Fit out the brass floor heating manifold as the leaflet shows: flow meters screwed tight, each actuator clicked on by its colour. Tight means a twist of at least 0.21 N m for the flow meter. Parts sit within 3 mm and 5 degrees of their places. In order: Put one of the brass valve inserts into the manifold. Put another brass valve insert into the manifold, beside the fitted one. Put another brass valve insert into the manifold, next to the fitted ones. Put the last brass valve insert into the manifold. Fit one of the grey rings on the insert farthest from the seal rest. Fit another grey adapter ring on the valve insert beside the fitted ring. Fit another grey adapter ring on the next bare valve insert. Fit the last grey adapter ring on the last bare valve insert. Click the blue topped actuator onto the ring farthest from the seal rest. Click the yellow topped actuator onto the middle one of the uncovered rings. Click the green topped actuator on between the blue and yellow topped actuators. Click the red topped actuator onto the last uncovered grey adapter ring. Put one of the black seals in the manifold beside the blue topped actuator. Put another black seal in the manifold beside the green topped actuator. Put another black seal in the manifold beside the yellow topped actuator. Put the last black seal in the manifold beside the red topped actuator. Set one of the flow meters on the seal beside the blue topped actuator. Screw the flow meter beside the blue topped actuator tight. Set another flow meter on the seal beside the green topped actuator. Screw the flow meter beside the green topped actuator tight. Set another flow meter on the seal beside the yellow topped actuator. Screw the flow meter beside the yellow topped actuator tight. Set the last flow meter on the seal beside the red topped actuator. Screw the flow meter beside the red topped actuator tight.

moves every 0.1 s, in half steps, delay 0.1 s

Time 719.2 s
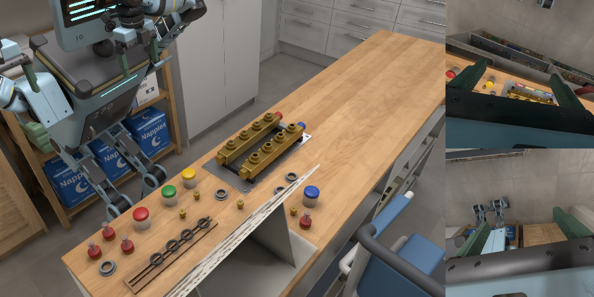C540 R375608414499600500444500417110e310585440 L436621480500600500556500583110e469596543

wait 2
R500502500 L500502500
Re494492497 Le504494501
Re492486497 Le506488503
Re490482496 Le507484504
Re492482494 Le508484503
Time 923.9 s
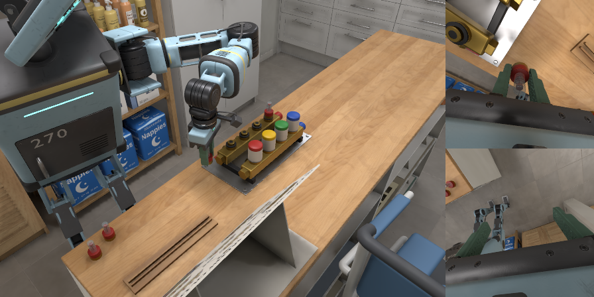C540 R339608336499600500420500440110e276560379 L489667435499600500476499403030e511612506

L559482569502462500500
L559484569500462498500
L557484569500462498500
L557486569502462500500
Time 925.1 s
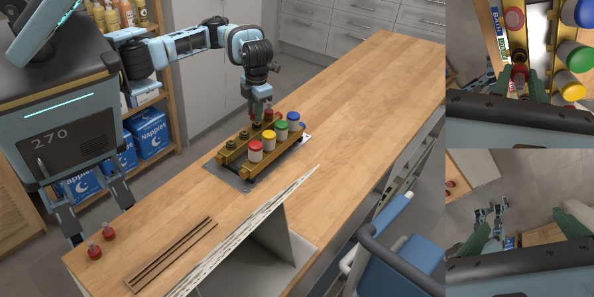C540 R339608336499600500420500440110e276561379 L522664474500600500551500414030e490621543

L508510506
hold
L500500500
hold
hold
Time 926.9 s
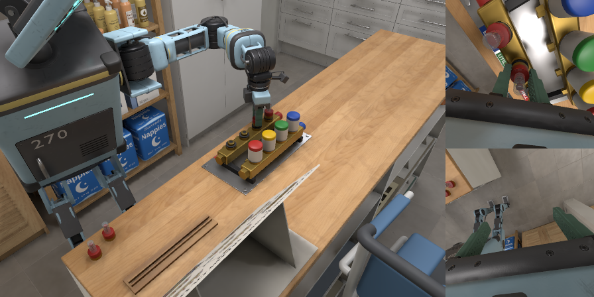C540 R339608336499600500420500440110e276561379 L523669475500600500495500400030e489621543

L500502502500602500500
L500502502500602500500
L500502502500604500500e500500502
L500502502500604500500
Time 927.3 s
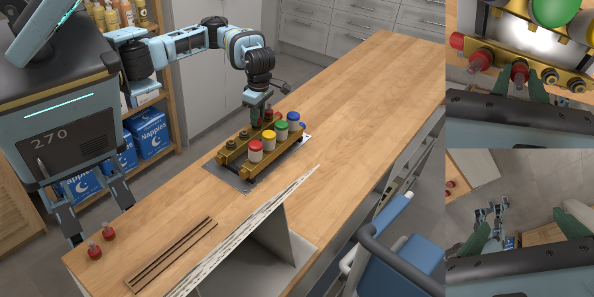C540 R339608336499600500420500440110e276561379 L523669475500600500427500432030e490621543

L500502502500602500500
L500502502500602502500e500502502
L500502502500604502500
L500502502500604502500
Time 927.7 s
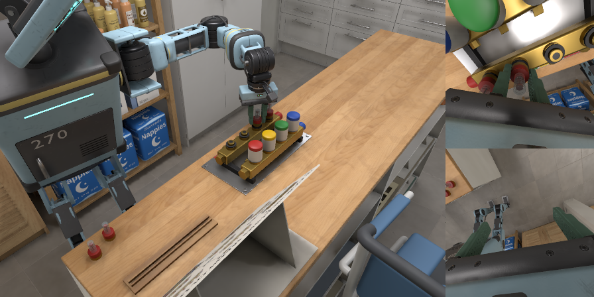C540 R339608336499600501420500440110e276561379 L523669475500600500400500502030e489621543

Re500498500 L500502502500602502500e498504500
L502502502500602502500
L502502502500602502500
L502502502500602502500
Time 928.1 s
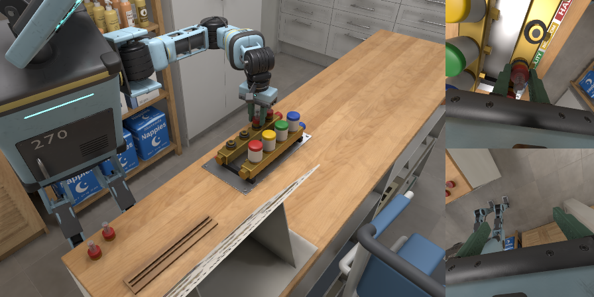C540 R339608336499600500420500440110e276561379 L523669475500600500430500571030e489621543

L502502502500604500500e502502500
L502502502500604500500
L502502502500602500500
L502502502500602500500e502500500
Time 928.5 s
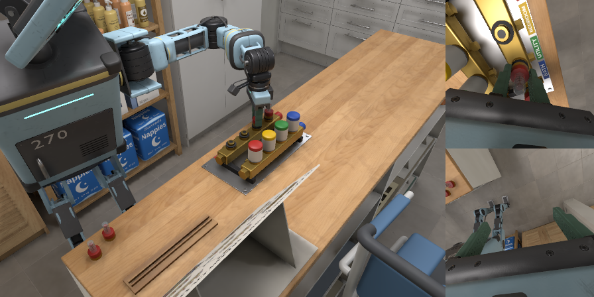C540 R339608336499600500420500440110e276561379 L523669475500600500500500600030e489621544

L502502502500604500500
L502502500500604500500
L502502500500596500500e502502500
L502502500500560500500
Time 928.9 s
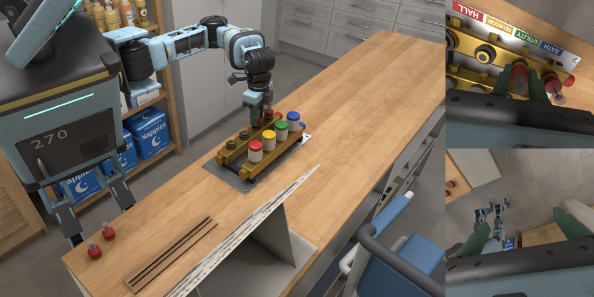C540 R339608336499600500420500440110e276561379 L523669475500600500569500572030e489621544

hold
hold
L502502500500500500500
hold
L502502500500500500511
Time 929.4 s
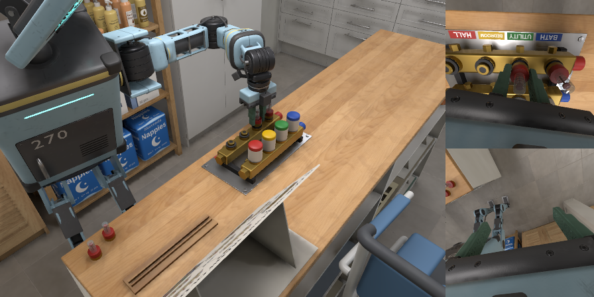C540 R339608336499600500420500440110e276561380 L523669475500600500581500559030e489621543

hold
hold
L500500500
L500500500500492500500
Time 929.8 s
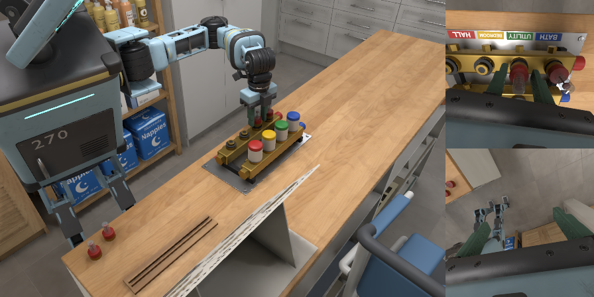C540 R339608336499600500420500440110e276561380 L523670475500600500580500559041e489621543

L500500500500454500500
L500500500500414500500
L500500500500394500500e502502500
L498500500500390500500
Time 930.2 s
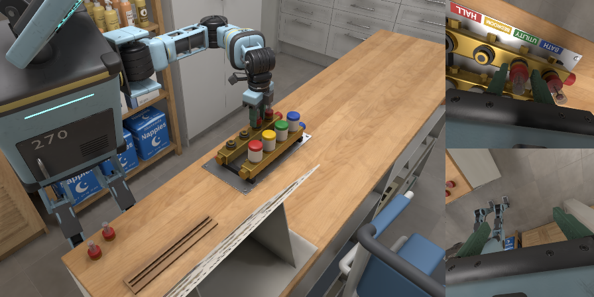C540 R339608336499600500420500440110e276561380 L523670475500600500539500592041e489621544

L500498500500390500500e502504500
L500500500500390500500
L500500500500390500500
Re500498500 L500500500502390500500e502502498
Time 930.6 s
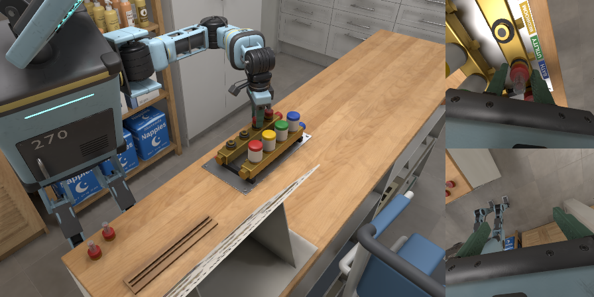C540 R339608336499600500420500440110e276561379 L523670475500600500459500591041e489621544

L500500500500390500500
L500500498500390500500
L500500500500390500500e502500500
L500498500500392500500
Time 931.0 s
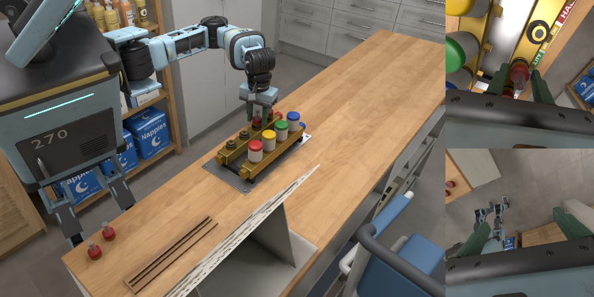C540 R339608336499600500420500440110e276561380 L523670475500600500405500532041e489621543

L500500500500390500500
L498500500500390500500e502502500
L500500500500390500500
L500500500502390500500
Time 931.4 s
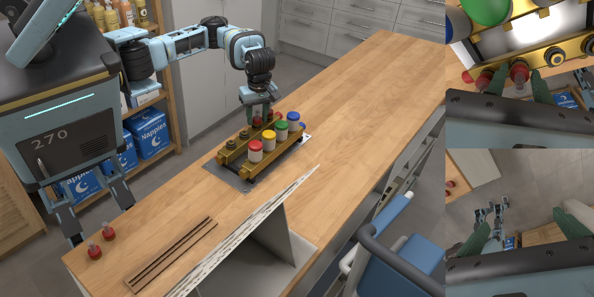C540 R339608336499600500420500440110e276561380 L523670475500600500418500443041e489621543

Re500498500 L500500500502390500500e500504498
L500500500500392498500
L500500500500390498500
L500500500500390500500
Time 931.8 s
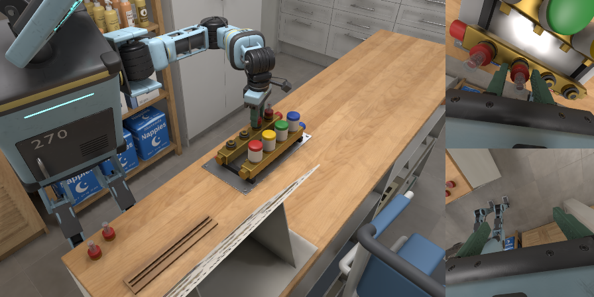C540 R339608336499600500420500440110e276561380 L523670475500600500485500401041e489621544

L500498500500390500500e502502500
L500500500500390500500
L500500500500390500500
Re500498500 L500500500500392500500e502504498
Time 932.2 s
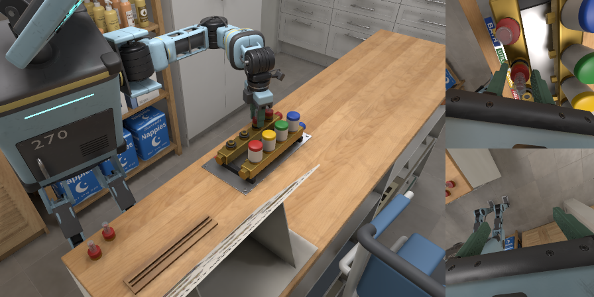C540 R339608336499600500420500440110e276561380 L523669475500600500554500416041e489621544

L500500500500392500500
L500500500500390500500
L500500500502390500500e504498498
L500500500500398500500
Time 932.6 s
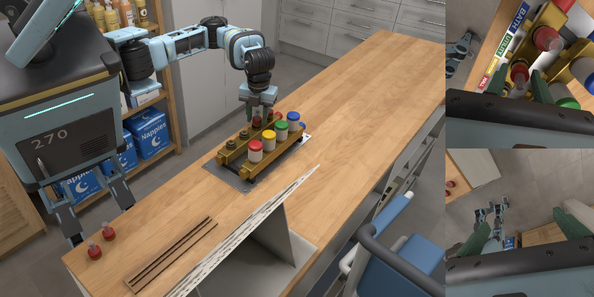C540 R339608336499600500420500440110e276561380 L523669475500600500598500482041e489621543

L500500500500436500500
L498500500500476500500
hold
L500500500500500500460
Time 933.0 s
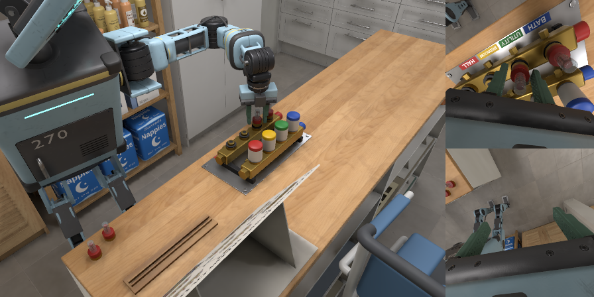C540 R339608336499600500420500440110e276561380 L523669475500600500599500511041e489621543

hold
hold
hold
L500500500500508500500
